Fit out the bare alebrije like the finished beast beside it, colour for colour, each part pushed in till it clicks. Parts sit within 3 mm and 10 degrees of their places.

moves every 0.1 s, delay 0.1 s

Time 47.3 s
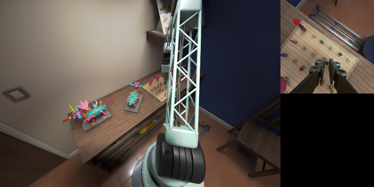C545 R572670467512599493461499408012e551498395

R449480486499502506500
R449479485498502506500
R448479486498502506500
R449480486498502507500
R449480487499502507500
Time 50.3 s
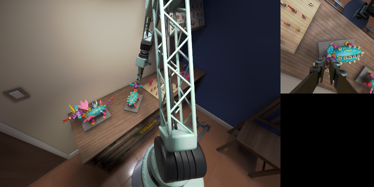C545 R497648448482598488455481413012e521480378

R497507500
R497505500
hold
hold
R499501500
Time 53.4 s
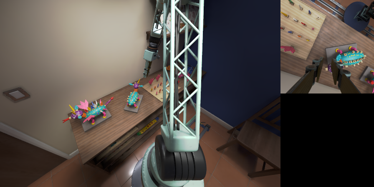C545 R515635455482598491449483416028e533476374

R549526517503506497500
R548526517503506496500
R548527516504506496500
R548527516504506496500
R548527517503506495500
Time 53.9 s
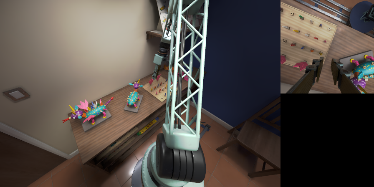C545 R544650465485599496439487421028e547485383

R547527519502505495500
R545527521502505494500
R545528522502506494500
R543529523502507494500
R542529523501506493500
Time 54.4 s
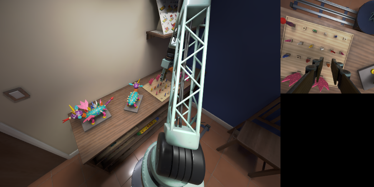C545 R568664475491600499431493428028e559497393

R536528519501506493500
R527526516501505494500
R516520509501503495500
R506514505
R500507502502501498500
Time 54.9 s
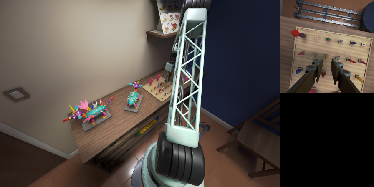C545 R585677484498600498424497435028e566511402

hold
R500500500
R500500500
R500501500
R499505500
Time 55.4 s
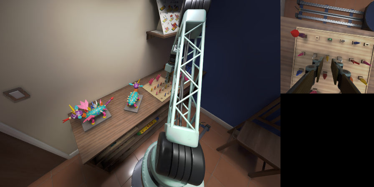C545 R585679484500600500424500435028e566512402

R500512500
R500523500
R500531500
R500534500
R500530500
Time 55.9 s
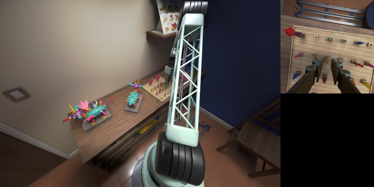C545 R585688484500600500424500435028e566517406

R500521500
R500512501
R500505500
hold
hold
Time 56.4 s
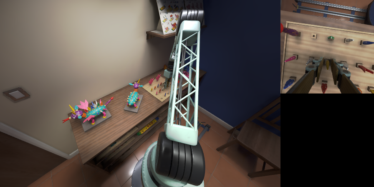C545 R585698484500600500424500435028e567524410

R500500500500500500472
hold
hold
hold
hold
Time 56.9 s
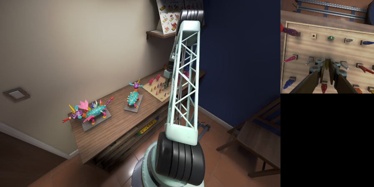C545 R585698484500600500424500435013e567524410

hold
hold
hold
R500495500
R499489500
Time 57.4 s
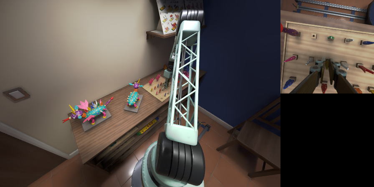C545 R585698484500600500424500435012e567524410

R498480499500499499500
R494474498500499497500
R485468496499499496500
R475466493498498495500
R464471490498497495500
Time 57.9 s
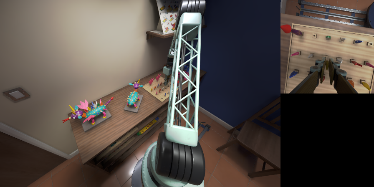C545 R581685483503600501425503434011e563515405

R455477487498496495500
R449484486496496496500
R447485488494496498500
R447484491493496499500
R448481494493497500500
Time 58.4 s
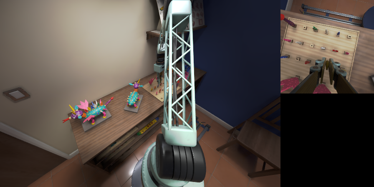C545 R556674477511599497430506429011e544503400

R448479495494497500500
R449478495495496500500
R449477493496496499500
R450476493497497498500
R450477492498497498500
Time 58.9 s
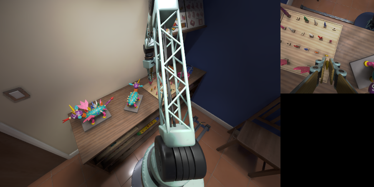C545 R529662473515598490435502424011e525499396

R450477491498496498500
R450477490498495498500
R450477489498496497500
R451479486497496496500
R453481483497496496500
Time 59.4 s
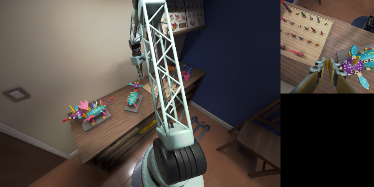C545 R502650468521597489441504419011e507493389

R459485476497496495500
R466491470497496495500
R475499470497496495500
R484504474496497496500
R493507485497499498500
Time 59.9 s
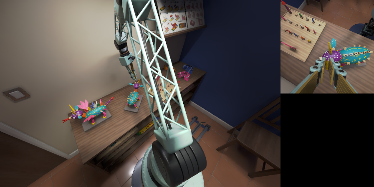C545 R484645454532594488449507414011e492490381

R500507494498500499500
R502505498
hold
hold
hold
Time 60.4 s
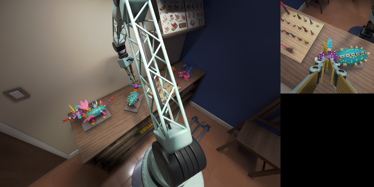C545 R483647451533593486449505414011e489491381

R500501501
R501502500
R501503500
R501503500
R501503500
R501503499
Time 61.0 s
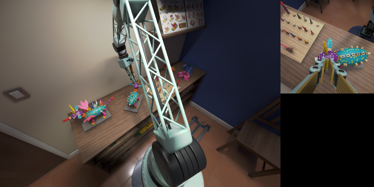C545 R483648452533593486449506414011e489491381

hold
hold
hold
R501502500
R502504500
R502507500
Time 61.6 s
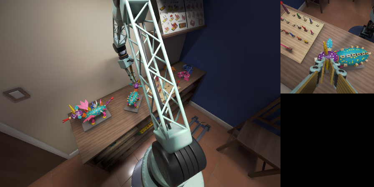C545 R484649451533593486449506414011e489491381

R502508499
R502506499
hold
R502505500
hold
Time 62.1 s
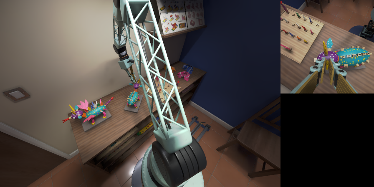C545 R484651451533593487449506414011e489492382

hold
R500502500
R499499501
R499498501
hold
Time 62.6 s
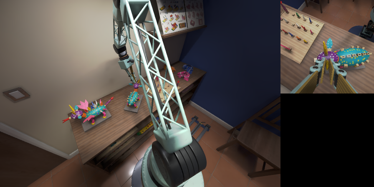C545 R484650451533593486449505414011e489492382

hold
R500500500
hold
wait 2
R500500500499500500511
hold
